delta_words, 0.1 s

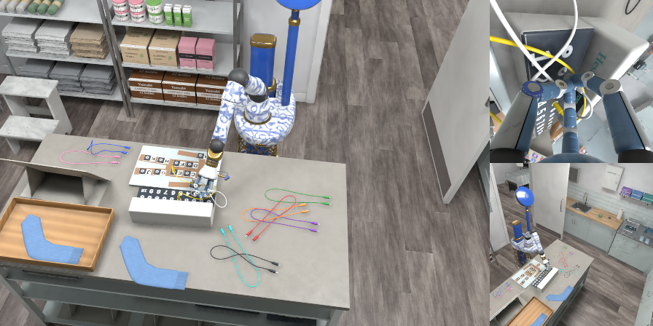R -180 1714 1244, -29 70 -66, -31 -72 -62, 0, tips 0 -4 142, 10 2 145, -10 2 144. Base. Camera 1796, 1 76 65, 100 -1 0

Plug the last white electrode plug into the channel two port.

R down 1 open 22t500517488i470486475m529486476 B500500500
